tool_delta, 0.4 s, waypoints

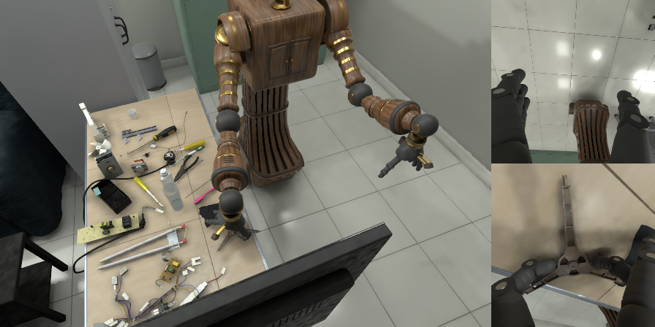R -91 990 473, -6 100 6, -82 -8 56, 46, tips 0 -32 127, 23 98 133, 0 31 130, -23 98 133. L 555 928 692, 0 100 0, -95 0 -33, 126, tips 0 76 145, 23 -74 147, 0 -74 147, -23 -74 147. Camera 1731, -3 78 62, 100 4 0

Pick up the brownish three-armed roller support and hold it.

R499500505499500500489t500506502i500505495m500495500r500505495 L501501501500500500500
